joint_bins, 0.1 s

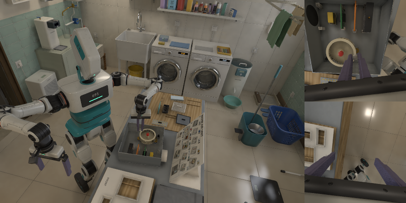R joints 142 58 -129 86 -66 100 -104, 449 -409 270, 0 -1 -100, -82 -58 0, 128. L joints 90 40 -79 109 -86 101 29, 421 160 138, -1 1 -100, -65 -76 0, 17. Torso joints 362. Base. Camera 1095 -477 1105, -53 58 -61, 70 71 7

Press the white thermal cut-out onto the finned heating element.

128 128 128 128 128 128 128 255 128 113 127 115 127 127 121 0 128 128 128 128
